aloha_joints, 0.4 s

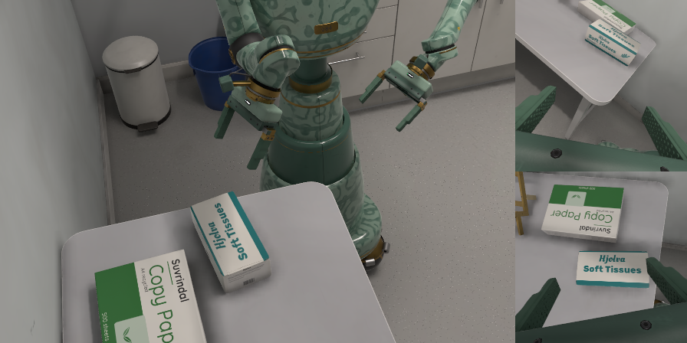R joints 20 -8 -5 108 84 140 -2, 451 -290 323, 23 -52 -83, -92 -40 0, 110. L joints -7 41 -35 111 85 -35 141, 306 93 199, 34 -80 -49, -87 -47 16, 110. Torso joints 499. Camera 1382 -396 1228, -68 11 -72, 23 97 -7
[-0.126, 0.709, -0.613, 1.943, 1.476, -0.610, 2.460, 1.00, 0.350, -0.139, -0.079, 1.883, 1.474, 2.448, -0.029, 1.00, 0.499]

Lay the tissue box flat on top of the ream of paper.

[-0.120, 0.733, -0.623, 1.972, 1.452, -0.589, 2.483, 1.00, 0.354, -0.152, -0.071, 1.913, 1.451, 2.457, -0.058, 1.00, 0.457]
